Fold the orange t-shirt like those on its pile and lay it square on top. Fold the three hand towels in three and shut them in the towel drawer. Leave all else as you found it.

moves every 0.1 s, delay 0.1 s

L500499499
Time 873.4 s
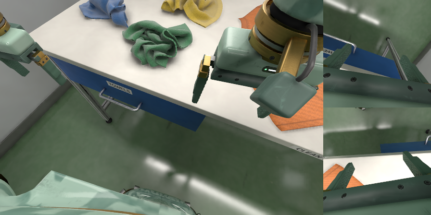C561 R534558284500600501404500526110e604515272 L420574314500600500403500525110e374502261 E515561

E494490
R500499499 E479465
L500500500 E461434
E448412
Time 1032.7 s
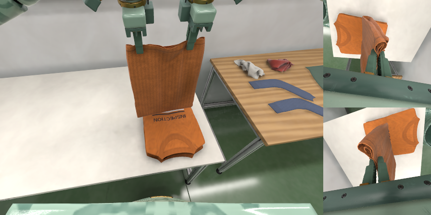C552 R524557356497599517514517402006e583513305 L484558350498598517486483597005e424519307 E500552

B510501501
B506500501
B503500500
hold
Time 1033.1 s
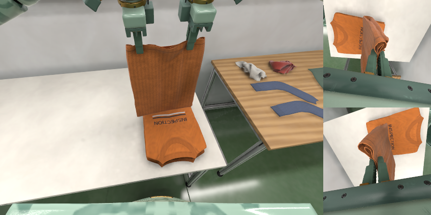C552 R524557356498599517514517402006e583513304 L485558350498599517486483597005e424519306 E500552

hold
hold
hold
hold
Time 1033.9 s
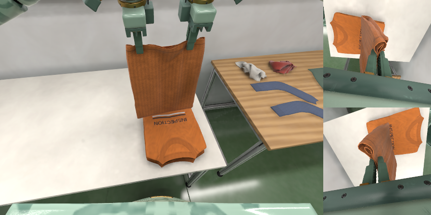C552 R524557356497599517514517403006e583513305 L485558350498598517486483597005e424519306 E500552

hold
hold
hold
hold
hold
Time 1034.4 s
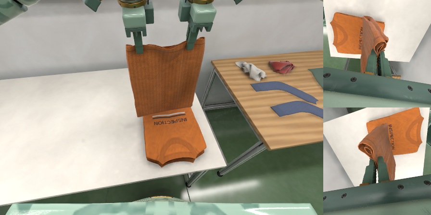C552 R524557356498599517514517403006e583513304 L485558350498598517486483597005e424519306 E500552

hold
hold
hold
hold
R501500507501500500500 L501500507501500500500
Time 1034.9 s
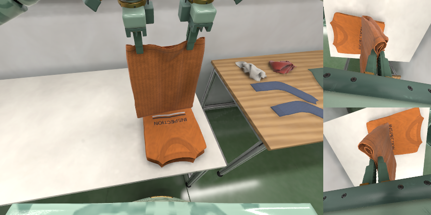C552 R524557356498599517514517403006e583513304 L485558350498598517486483597005e424519306 E500552

R501500516503500500500 L501500516503500500500
R501500520503500501500 L502500520503500501500
R501500519504500501500 L502500520504500501500
R501500519504500501500 L502500519504501500500
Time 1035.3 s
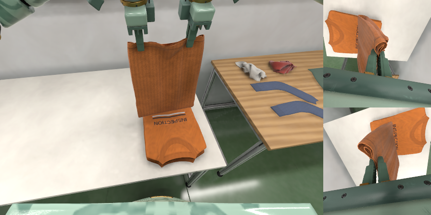C552 R525557362497598520514520403006e581514305 L485558356497598520485480597005e428521307 E500552

R501499518504501500500 L501499518504501500500
R501499519504501500500 L501500519504500501500
R501500519504500500500 L502500519504500501500
R502500519504500501500 L502500519504500500500
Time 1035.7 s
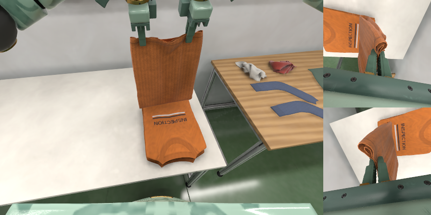C552 R525557371497597525514525404006e577516307 L485559365496597525486475596005e433523309 E500552

R502500519504500501500 L502499519504500500500
R501499519504500501500 L501499519504500500500
R501500518503500500500 L501500519504500500500
R499504516503501500500 L501504517503501500500
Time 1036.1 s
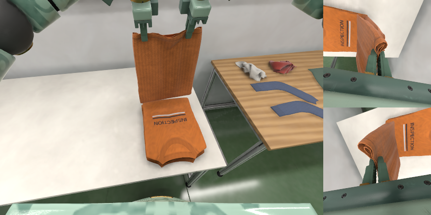C552 R526558379495596529514530405006e573517308 L486559373496596529486471595005e438524309 E500552

R498508514503501500500 L499508515503501501500
R498509512 L498510513
R498509512502501501500 L498510513502501500500
R497510512502501501500 L498509513503501500500
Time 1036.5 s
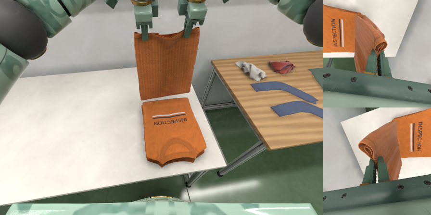C552 R525561385496595532513532406006e568521309 L485562380495595532487468594005e441527310 E500552

R498509512502501500500 L498509512
R499505507502501500500 L499505508
hold
R500499499
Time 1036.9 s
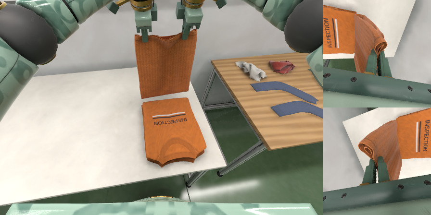C552 R525565389496594534512534407006e566523310 L485566384496594533488466593005e443529310 E500552

L500499498
hold
hold
hold
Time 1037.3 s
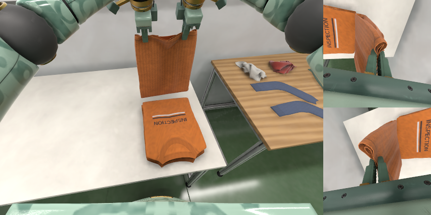C552 R525565389496594534512534407006e565523310 L485566384496594534488466593005e443529310 E500552

hold
hold
R500504499 L500504499
R500510498 L500510499
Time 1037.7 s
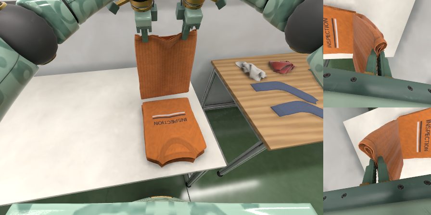C552 R524565389496594534512534407006e566523310 L485566384496594534488466593005e443530310 E500552

R500513498 L500513498
R500512498 L501512497
R501511494 L501511494
R501511490 L501511491
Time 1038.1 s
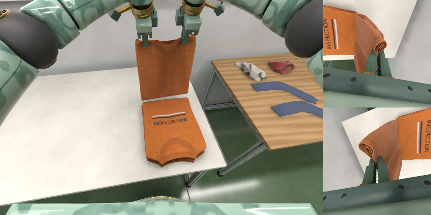C552 R525570388496594534512534407006e569526310 L485571383496594534488466593005e441533311 E500552

R502510489 L501511489
R502510488 L502510488
R502510487 L502509487
R502509486500500500500 L502509485501500500500
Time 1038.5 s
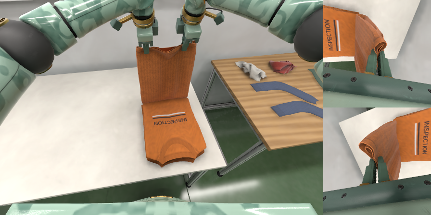C552 R525575384496594534512535407006e575528310 L486576379495594534488466593005e436536311 E500552

R503509485501499500500 L502509484
R503509484 L502509484
R503508484 L502508485501500500500
R502508485 L502508485
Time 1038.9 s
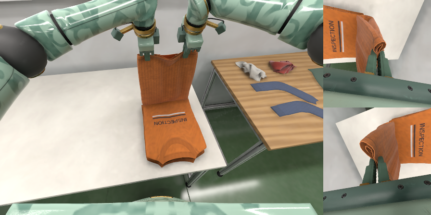C552 R526579378495593535513536407006e582529309 L487580373495594535488465593005e431538310 E500552

R502509485501500500500 L502509484
R502509485 L502509484
R503509485 L502508485501499500500
R503509485500499501500 L502508485
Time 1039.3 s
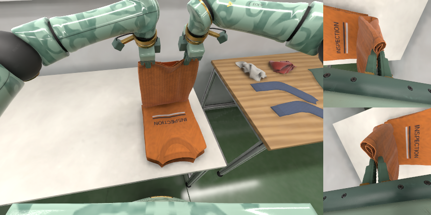C552 R527583372495593536513537408006e587531307 L488584366495593536487464592005e428539310 E500552

R502509485501499501500 L502509484
R502508486 L502509485
R502509486 L502509485501500501500
R502510486 L502510486
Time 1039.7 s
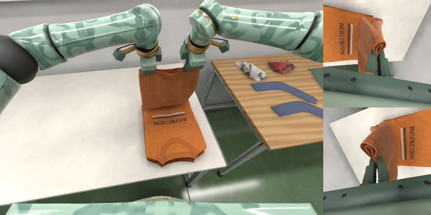C552 R528587366494593537513538408006e592533306 L489588360495593537486463592005e426541309 E500552

R503511486501500500500 L502511486501500500500
R503511486 L502511486
R502511486501499500500 L502511485501499500500
R502511486 L502511485
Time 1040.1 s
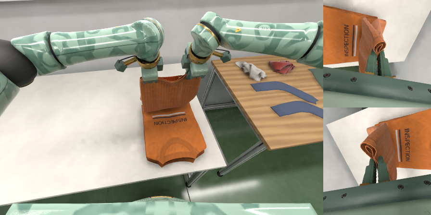C552 R529592360494592538513539409006e596536304 L490593354495592538486461591005e424543309 E500552

R502511486 L503511486
R502511487501500500500 L502511486501500501500
R502511486 L502511485
R502511486501500500500 L502511485501500500500
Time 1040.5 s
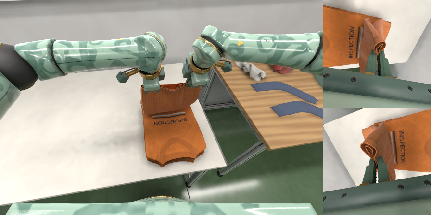C552 R530597355494592539514540409006e599538303 L491598348494592539486460591005e424544309 E500552

R502511486 L502511486
R502510487501499500500 L502510487
R501506492 L502506492
R501502497
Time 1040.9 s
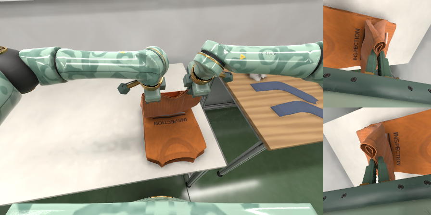C552 R531602349493591540515541410006e601541302 L492603343494592540486460590005e424546309 E500552

R500500499 L500500499
hold
L499499499501499500500
hold
